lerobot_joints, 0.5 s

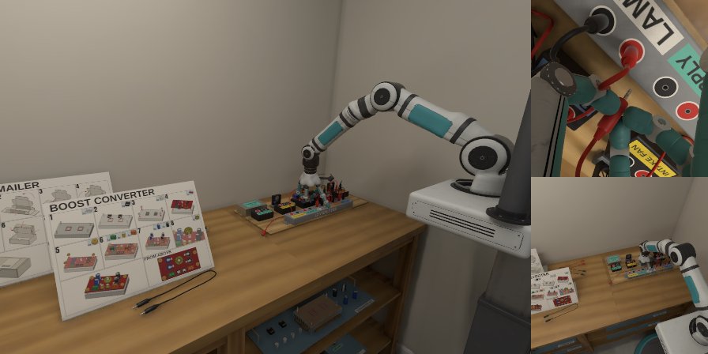R joints -6 58 75 -14 43 -65, 721 27 74, 8 -16 -98, 17 97 -14, 9, tips 0 -13 133, 104 -34 137, 7 8 132, -8 11 133, -103 -33 138. Torso joints 814. Base. Camera -203 1024 570, 76 -59 -28, -60 -80 4
{"j1.pos": -5.8, "j2.pos": 58.2, "j3.pos": 75.3, "j4.pos": -13.8, "j5.pos": 43.3, "j6.pos": -64.7, "grip.pos": 5, "thumb_x.pos": 0.0, "thumb_y.pos": -13.1, "thumb_z.pos": 132.8, "index_x.pos": 104.2, "index_y.pos": -34.1, "index_z.pos": 136.7, "middle_x.pos": 6.6, "middle_y.pos": 8.3, "middle_z.pos": 132.2, "ring_x.pos": -7.6, "ring_y.pos": 10.9, "ring_z.pos": 133.0, "little_x.pos": -102.5, "little_y.pos": -32.9, "little_z.pos": 138.0, "t1.pos": 813.9, "forward.pos": 0.0, "left.pos": 0.0, "turn_left.pos": 0.0}

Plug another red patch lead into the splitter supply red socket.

{"j1.pos": -8.0, "j2.pos": 52.7, "j3.pos": 77.7, "j4.pos": -6.2, "j5.pos": 46.6, "j6.pos": -68.1, "grip.pos": 3, "thumb_x.pos": 0.0, "thumb_y.pos": -11.8, "thumb_z.pos": 131.8, "index_x.pos": 105.8, "index_y.pos": -34.3, "index_z.pos": 134.9, "middle_x.pos": 5.9, "middle_y.pos": 8.2, "middle_z.pos": 131.4, "ring_x.pos": -6.1, "ring_y.pos": 8.8, "ring_z.pos": 131.7, "little_x.pos": -106.1, "little_y.pos": -34.5, "little_z.pos": 134.6, "t1.pos": 813.8, "forward.pos": 0.0, "left.pos": -0.2, "turn_left.pos": 0.0}
